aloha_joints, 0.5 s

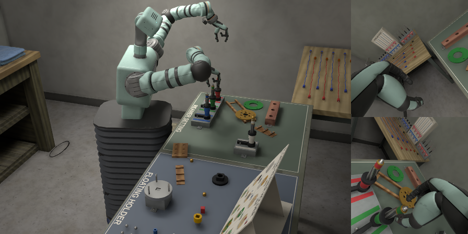R joints 110 38 -77 120 102 -106 133, 412 29 1066, 0 0 -100, 99 12 0, 20, tips 13 17 104, 13 62 105, 5 36 62. L joints 120 101 -84 114 122 -91 68, 457 334 1207, 0 0 -100, -100 0 0, 19, tips 13 -17 105, 13 -62 105, 5 -36 62. Torso joints 246. Base. Camera 403 -1897 1952, -9 87 -49, 100 8 -3
[2.091, 1.760, -1.461, 1.990, 2.136, -1.588, 1.187, 0.24, 0.013, -0.017, 0.105, 0.013, -0.062, 0.105, 0.005, -0.036, 0.062, 1.919, 0.669, -1.345, 2.088, 1.787, -1.853, 2.328, 0.24, 0.013, 0.017, 0.104, 0.013, 0.062, 0.105, 0.005, 0.036, 0.062, 0.246, 0.000, 0.000, 0.000]

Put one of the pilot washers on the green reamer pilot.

[2.089, 1.758, -1.462, 1.989, 2.133, -1.585, 1.186, 0.24, 0.013, -0.017, 0.105, 0.013, -0.062, 0.105, 0.005, -0.036, 0.062, 1.972, 0.693, -1.290, 2.054, 1.888, -1.885, 2.287, 0.25, 0.013, 0.017, 0.104, 0.013, 0.061, 0.105, 0.005, 0.037, 0.062, 0.246, 0.000, 0.000, 0.000]
